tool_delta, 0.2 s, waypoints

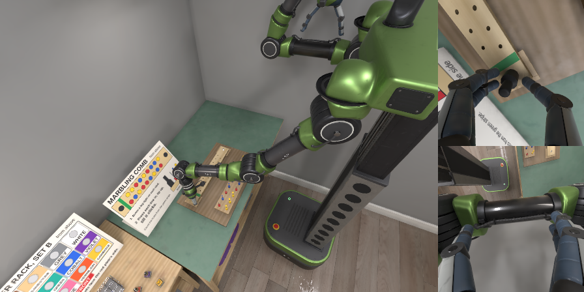R 389 372 915, 0 100 0, -83 0 55, 126, tips 0 -75 146, 12 74 147, -12 74 147. L -246 1046 539, -7 98 19, 37 21 -91, 37, tips 0 27 145, 12 -27 147, -12 -27 146. Base. Camera 1898, -7 76 65, 100 9 0

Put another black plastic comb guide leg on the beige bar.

R500500500500500500500 L500499499500491463501t500501500i500499500m500500500 B500500500
